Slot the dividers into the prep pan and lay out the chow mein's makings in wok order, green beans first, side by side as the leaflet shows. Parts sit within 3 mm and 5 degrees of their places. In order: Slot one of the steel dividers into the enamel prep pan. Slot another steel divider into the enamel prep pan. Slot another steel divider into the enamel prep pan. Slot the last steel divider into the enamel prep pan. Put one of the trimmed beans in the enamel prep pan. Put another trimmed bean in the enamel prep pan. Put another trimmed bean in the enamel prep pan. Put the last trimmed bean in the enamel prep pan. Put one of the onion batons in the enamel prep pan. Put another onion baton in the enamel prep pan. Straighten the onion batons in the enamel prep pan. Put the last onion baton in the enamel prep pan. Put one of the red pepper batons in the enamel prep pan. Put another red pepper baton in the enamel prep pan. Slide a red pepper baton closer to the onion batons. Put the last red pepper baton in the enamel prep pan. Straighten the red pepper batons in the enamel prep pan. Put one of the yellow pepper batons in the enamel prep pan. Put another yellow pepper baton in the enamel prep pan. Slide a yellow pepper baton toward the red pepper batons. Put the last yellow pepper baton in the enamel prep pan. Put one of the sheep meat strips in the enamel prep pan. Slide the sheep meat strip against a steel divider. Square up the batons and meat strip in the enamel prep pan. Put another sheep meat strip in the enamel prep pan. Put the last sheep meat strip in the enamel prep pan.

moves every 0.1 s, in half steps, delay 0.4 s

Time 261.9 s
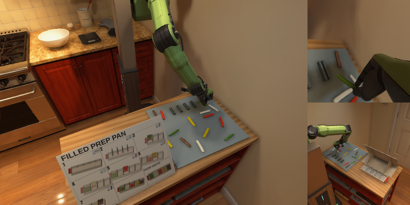C544 R576685442522597493561492579000t515537624i516555625m506545564r490542558e513579429

B454499518
B448499520
R500498502 B442499521
B438499522
B435498525
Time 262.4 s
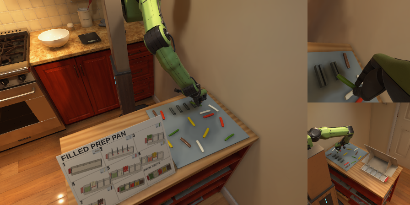C544 R564685441522597494557492582000t515537624i516555625m506545564r490542558e501579426

B432498525
B431498524
B431498524
B432498524
B435499523
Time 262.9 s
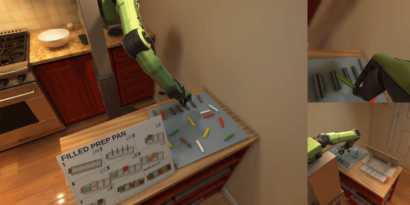C544 R540685439522597496549492587000t515537624i516555625m506545564r490542558e479579417

R500500500 B439499521
B444499521
B449499519
B456499516
B464499513
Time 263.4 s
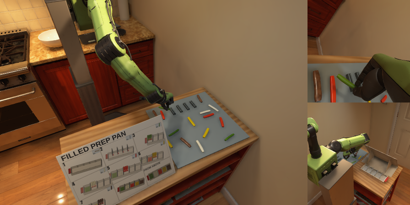C544 R515684433523597498541492591000t515537624i516555625m506545564r490542558e457579406

B472499510
B480500506
B489500503
B497500499
B500500491
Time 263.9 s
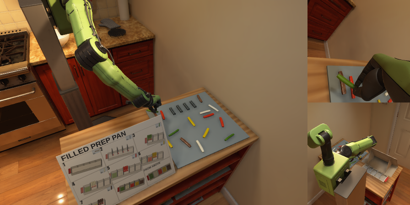C544 R500684428523597500536492593000t515537624i516555625m506545564r490542558e444579399

B501500479
R498500498 B500500467
B500500456
R496500496500502500500 B500500446
R498500498 B500500437
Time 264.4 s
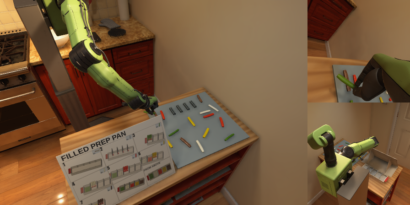C544 R496685424523597499538492592000t515537624i516555625m506545564r490542558e439579395

B500500432
B500500427
B500500424
B500500423
B500500425
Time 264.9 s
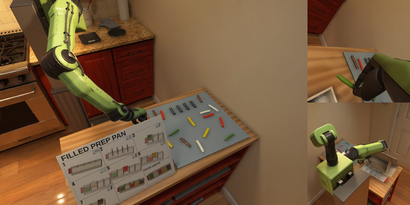C544 R477685399522597494558492581000t515537624i516555625m506545564r490542558e415579384

B500500428
B500500433
B500500440
B500500448
B500500458
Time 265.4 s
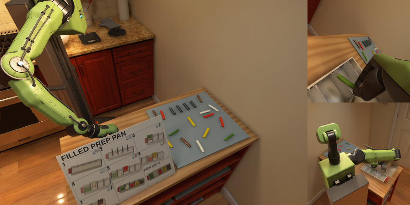C544 R444685374519597488578492562000t515537624i516555625m506545564r490542558e380579378

B500500469
R502498502 B500500481
B500500492
R504498502
hold
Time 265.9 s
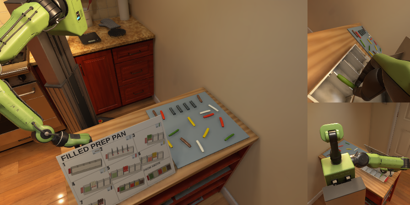C544 R419685364517597485588492546000t515537624i516555625m506545564r490542558e357580379

hold
hold
hold
R500494500
R500482500e500482500
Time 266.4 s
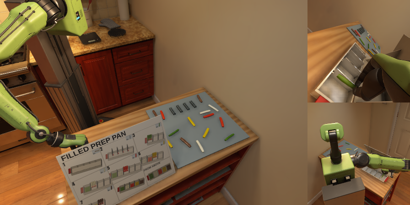C544 R418684364516597484589492545000t515537624i516555625m506545564r490542558e355579379

R500466502e500466500
R500456502e500458500
R500458502t500507498i501495499e500460500
R500472502e500472500
hold
hold
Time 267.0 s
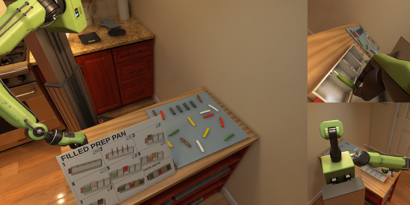C544 R418678363516597484589492545000t515537624i516555625m506545564r490542558e356573379

R498504498498500498500i501493497
R496508498494500495500
R494516497489502495500
R494522497485502492500
R494528501483502492500
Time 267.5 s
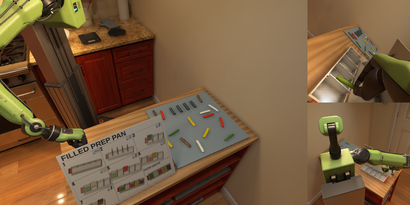C544 R418675363517597484589492545000t514539624i517555626m506545564r490542558e355570379

R492534503481504492500
R495534508483504492500
R497528510487502494500
R499520508490500497500
R499514506494500499500
